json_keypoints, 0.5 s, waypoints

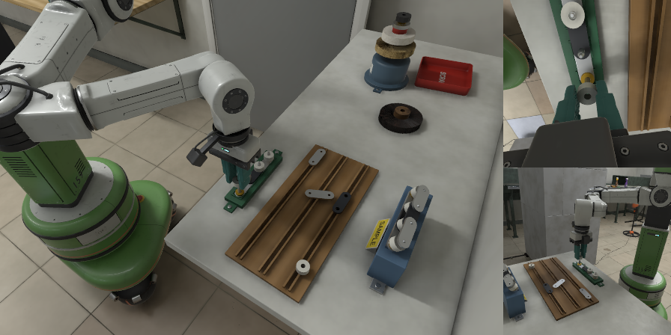R 641 -293 65, 0 0 -100, 87 -49 0, 24. Base. Camera 728 -751 593, -8 68 -73, 100 7 -5
{"arm": {"points": [641.3, -292.8, 185.0, 622.1, -282.0, 65.0, 660.2, -303.7, 65.0]}, "base": [0.0, 0.0, 0.000]}

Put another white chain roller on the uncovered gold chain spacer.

{"arm": {"points": [641.1, -293.2, 169.0, 632.5, -287.9, 49.0, 649.8, -297.9, 49.0]}, "base": [0.0, 0.1, 0.000]}
